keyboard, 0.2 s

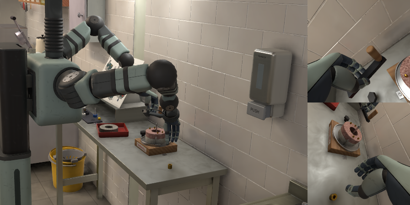R 85 543 1521, -1 100 -5, 28 5 96, 33, tips 12 16 104, 18 62 105, 4 62 105, -10 62 102. L 15 508 1805, 9 99 -5, -77 3 -64, 11, tips 14 -25 104, 19 -49 106, 4 -49 105, -10 -47 102. Base. Camera 1394, 1 25 97, 100 -5 0

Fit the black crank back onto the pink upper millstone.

R> d4 f17 s24 i2 L> d10 r10 s41 e5 x11
